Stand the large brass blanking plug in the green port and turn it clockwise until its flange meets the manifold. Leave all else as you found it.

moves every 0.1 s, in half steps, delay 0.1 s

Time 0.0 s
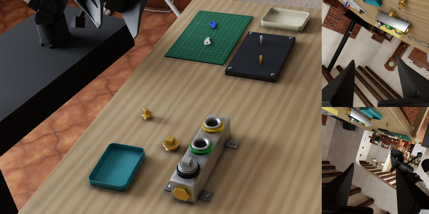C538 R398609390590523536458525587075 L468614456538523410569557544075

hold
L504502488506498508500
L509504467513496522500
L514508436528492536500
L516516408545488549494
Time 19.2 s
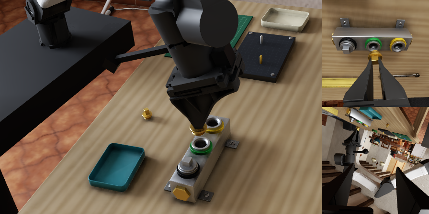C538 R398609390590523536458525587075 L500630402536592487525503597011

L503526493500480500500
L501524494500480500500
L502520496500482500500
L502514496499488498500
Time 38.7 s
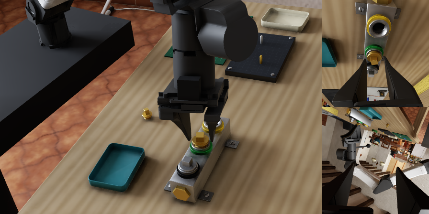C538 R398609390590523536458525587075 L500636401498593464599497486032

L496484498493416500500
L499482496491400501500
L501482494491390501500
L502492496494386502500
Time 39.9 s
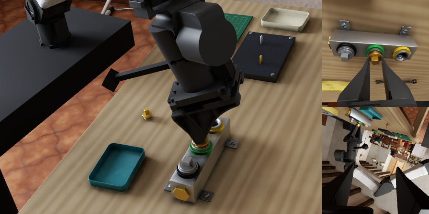C538 R398609390590523536458525587075 L500636401538592490515504599022

hold
L500508500503498500478
hold
hold
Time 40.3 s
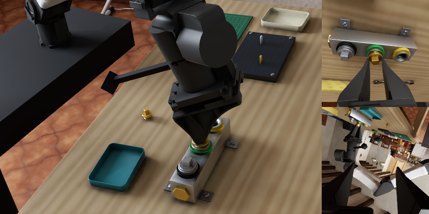C538 R398609390590523536458525587075 L501636401538592491512505599020

hold
L499506498502502499500
L504504499500518500500
L507502500499538498500
L504502499499564496500
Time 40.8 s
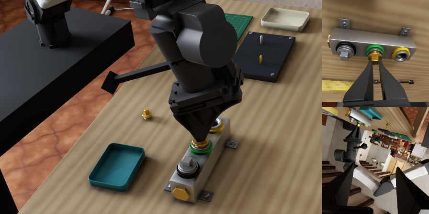C538 R398609390590523536458525587075 L501636402538592491514504599011

L503504498499586496500
L503504498501600494500
L502506499504610495500
L502514499505612497500
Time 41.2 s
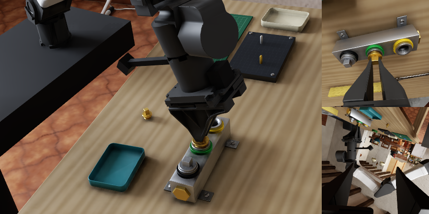C538 R398609390590524536458525587075 L501636401532592476556502582011

L502520499506614498500
L502522499506612498500
L502518499506606498500
L503512498504590499500
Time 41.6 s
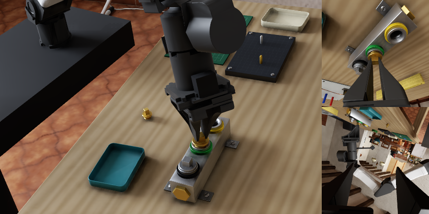C538 R398609390590523536458525587075 L500636402513592464595498530011

L503508498503568500521
L503506498501542502500
hold
L507504500
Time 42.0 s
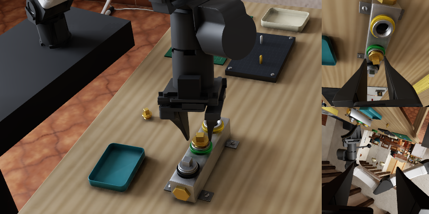C538 R398609390590523536458525587075 L500636402498593463599498489031

L506502498500500500500
L501494494497484500500
L497486492496464498500
L499484496494436499500
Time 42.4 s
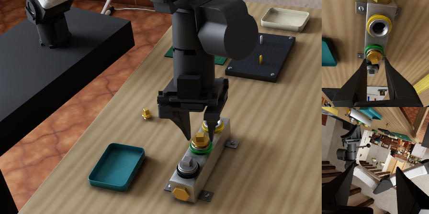C538 R398609390590523536458525587075 L500636401497593463599497485032

L499482498494414499500
L499480498493398500500
L501482494491390501500
L502490496492386503500
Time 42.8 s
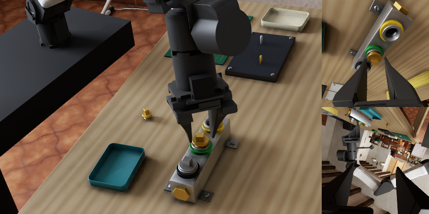C538 R398609390590523536458525587075 L500636401513593465595498530032

L503502498495384503495
L503504500496388501500
L503506500496394501494
L504506499496412501500
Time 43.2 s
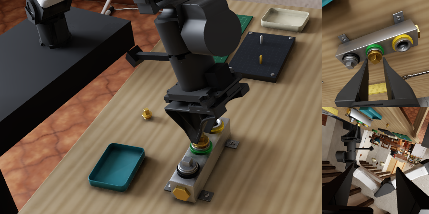C538 R398609390590523536458525587075 L500636401531592477556502583027

L503508498498432501478
L500510500501458502500
hold
hold
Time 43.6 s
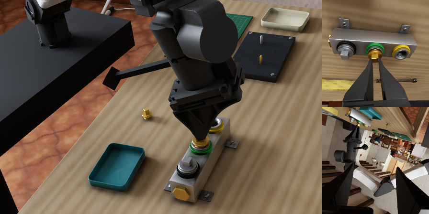C538 R398609390590523536458525587075 L501635401538592489517505598011

L498508501503502500500
L502506499502516499500
L503504498500536497500
L503506498500564497500
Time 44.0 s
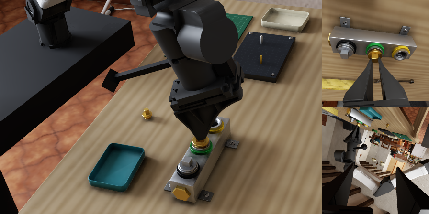C538 R398609390590523536458525587075 L501635401538592490513505599011

L503506498502586496500
L503508498504602495500
L502510496504610495500
L500516497505616497500
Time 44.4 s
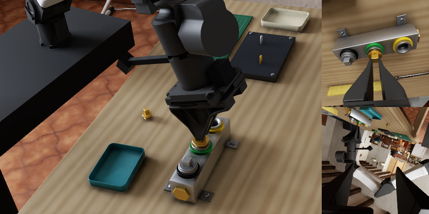C538 R398609390590524536458525587075 L501635401532592476555502583011

L499524498506616498500
L500524497506612498500
L500524497504604499500
L502518499504588499500
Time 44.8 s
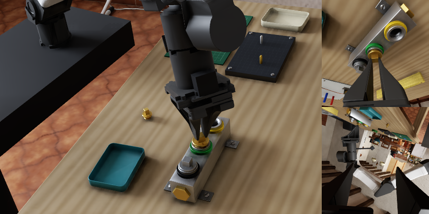C538 R398609390590524536458525587075 L500635401513592464595498530011

L503514498503570500521
L503512498503542500500
L503512498501520502500
hold
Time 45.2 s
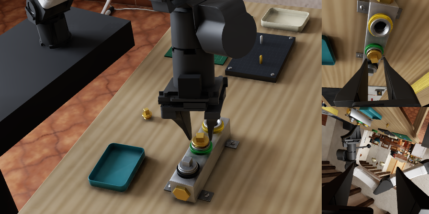C538 R398609390590523536458525587075 L500636401498593463599497486032

L503506498498500501500
L501498494497484500500
L499490491494464499500
L500488497496436501500
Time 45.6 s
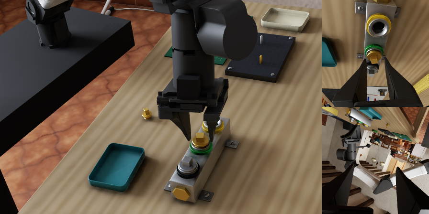C538 R398609390590523536458525587075 L500636401498593463599497485032

L500484500494414502500
L500480497491398501500
L501482494491390501500
L501492494494386502500
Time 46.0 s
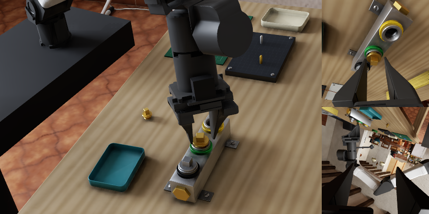C538 R398609390590523536458525587075 L500636401513593464595499530032

L500500497495384503495
L503502498496388501500
L504504499496394501492
L504504499496410501500
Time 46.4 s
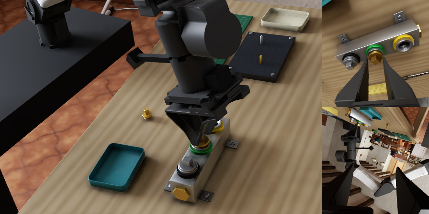C538 R398609390590523536458525587075 L500636401531592477556502583027

L503508500498432501500
L500510503501458502500
hold
hold
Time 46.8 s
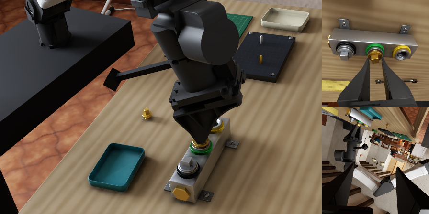C538 R398609390590523536458525587075 L501636401538592490515504599022

hold
L500506497502500499478
hold
hold
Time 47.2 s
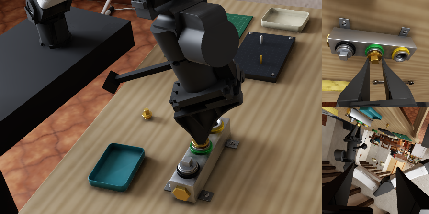C538 R398609390590523536458525587075 L501636401538592491512505599013

hold
L500506500502502499500
L504504499500516497500
L510502500499536496500
L508500497499564496500
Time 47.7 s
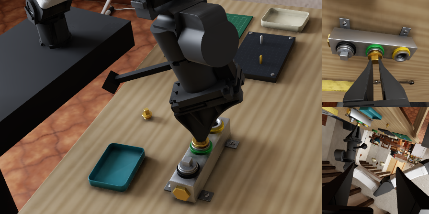C538 R398609390590523536458525587075 L501636401538592490514505599011

L507502495501586494500
L504502495503602493500
L504504495503610493500
L501512494504616495500
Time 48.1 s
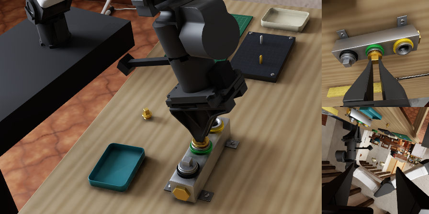C538 R398609390590523536458525587075 L501636401532592477556502583011

L501518494505616497500
L499518496503614498500
L501518494504606499500
L501514494504590499500
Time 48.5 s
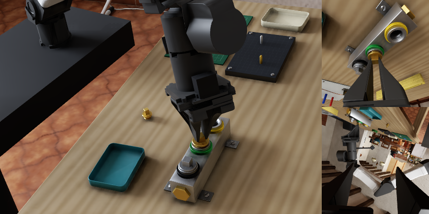C538 R398609390590523536458525587075 L500636401513592464595498530011

L503508493503568500521
L503506493500542500500
hold
hold
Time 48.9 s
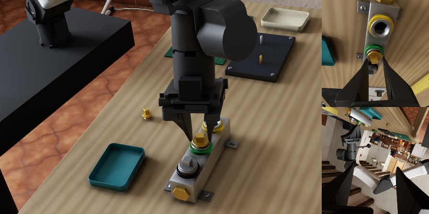C538 R398609390590523536458525587075 L500636401498593464599497486032

L503506498498500501500
L501498494497484500500
L499490491494464499500
L498486497496436501500
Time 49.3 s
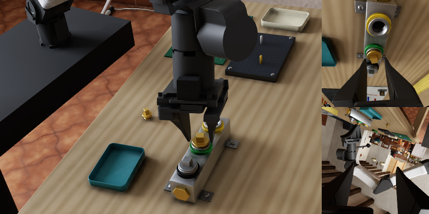C538 R398609390590523536458525587075 L500636400498593463599497486032

L496482501494414502500
L498480497493400500500
L501480494490390500500
L502490496493386500500
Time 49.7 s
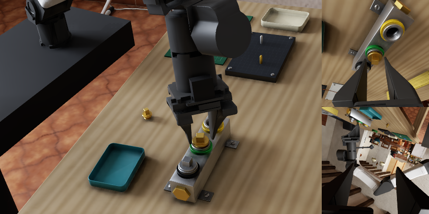C538 R398609390590523536458525587075 L500636401513593465595499530032

L504500499495384503495
L504504502495386503500
L506506501495394503495
L506508498496410501500
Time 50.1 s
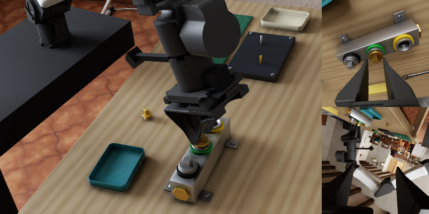C538 R398609390590523536458525587075 L500636401531592477556502583027

L503512498498432501478
L500512500501458502500
hold
hold
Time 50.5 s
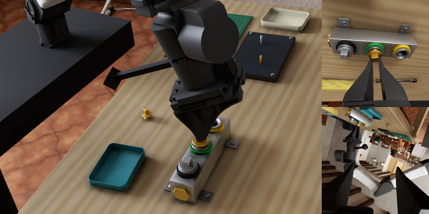C538 R398609390590523536458525587075 L501635401538592490515505599011

L499510498503500500500
L503508498502516499500
L507506500500536497500
L506506498499564496500
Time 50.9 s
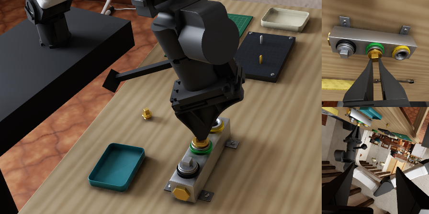C538 R398609390590523536458525587075 L501635401538592491513505599011

L503508498501586494500
L502508496503602493500
L500510497504610495500
L500518497505614497500
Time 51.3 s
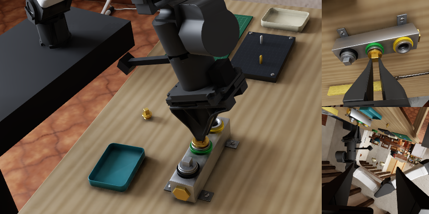C538 R398609390590524536458525587075 L501635401532592476556502583011

L499524498506614498500
L500524500506612498500
L500522500506606498500
L500518500506588498500
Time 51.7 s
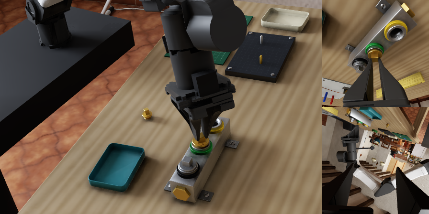C538 R398609390590523536458525587075 L500636401513592463595498530011

L502514499504568499521
L503512500503542500500
hold
hold
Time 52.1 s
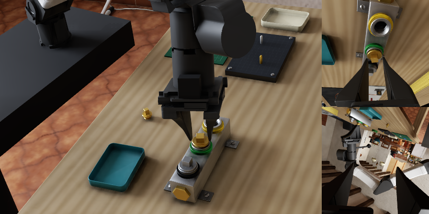C538 R398609390590523536458525587075 L500636401499593463599497489026

L503508498501500502500
L501500494498484501500
L500492493497464500500
L501488494496436501500
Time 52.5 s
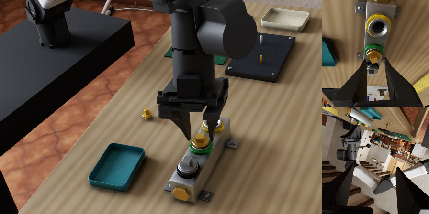C538 R398609390590523536458525587075 L500636401498593463599497485032

L499486498494414502500
L498484497491398501500
L499484496491390501500
L501492494494386502500
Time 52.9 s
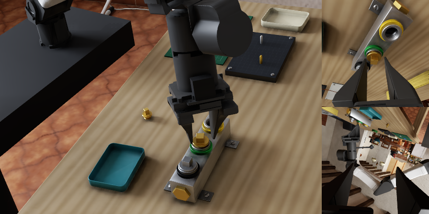C538 R398609390590523536458525587075 L500636401513592464595499530032

L503500498495386503495
L504502499496388501500
L504502499496392501495
L504504499496410501500
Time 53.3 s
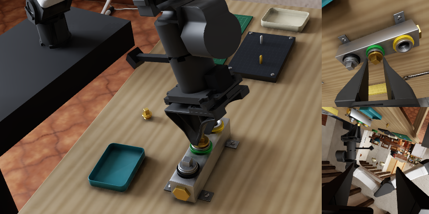C538 R398609390590523536458525587075 L500636401531592477556502583027

L503510500498432501500
L501512502501458502500
hold
hold
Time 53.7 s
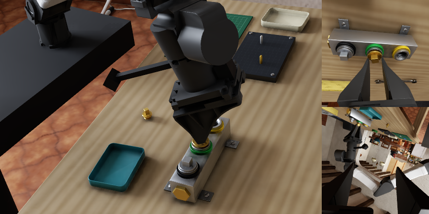C538 R398609390590523536458525587075 L501636401538592490515504599022

hold
L498504497502500499478
hold
hold
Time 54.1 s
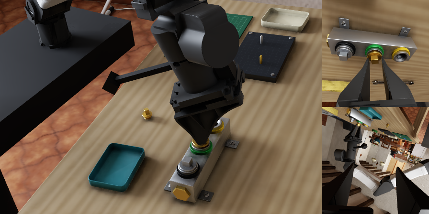C538 R398609390590523536458525587075 L501636401538592491512504599022

hold
L500504500500502500500
L506500498499516498500
L509498499498536497500
L507498495499564496500
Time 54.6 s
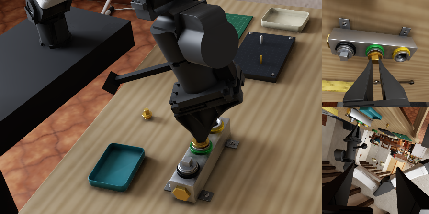C538 R398609390590523536458525587075 L501636402538592491514504599011

L505500494501586494500
L505502494501602494500
L504504492501610494500
L503512493502614496500
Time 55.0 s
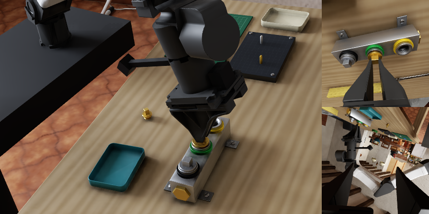C538 R398609390590524536458525587075 L501636401532592477556502583011

L501518494503614498500
L501520494503612498500
L501518494503606498500
L501514494502590499500
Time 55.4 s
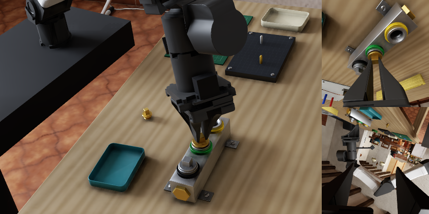C538 R398609390590523536458525587075 L500637401513593464595498530011

L503508493502568499521
L503506493500542500500
hold
hold
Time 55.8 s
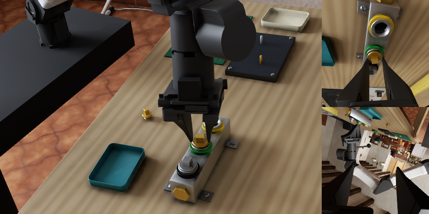C538 R398609390590523536458525587075 L500637401498593464599497486032

L503506498500500503500
L499498496498484501500
L497492495497464500500
L498488497496436501500
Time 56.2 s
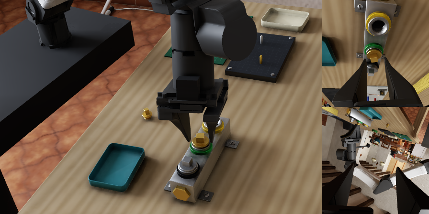C538 R398609390590523536458525587075 L500636400497593463599496484032

L498484501494414502500
L499480498491400501500
L501480494490390500500
L502486496491386501500
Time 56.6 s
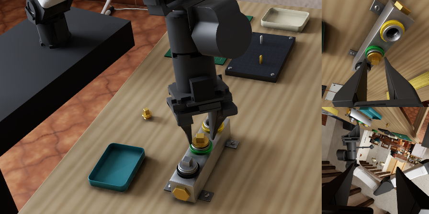C538 R398609390590523536458525587075 L500636401512593465595499530032

L502496499494384502495
L503502500494386502500
L501506502497394502495
L503508500497412502500
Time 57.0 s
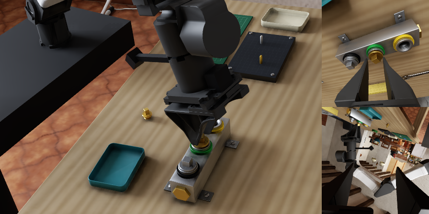C538 R398609390590523536458525587075 L500636401531592477556502583027

L503510498498432501478
L500510497500458500500
hold
hold
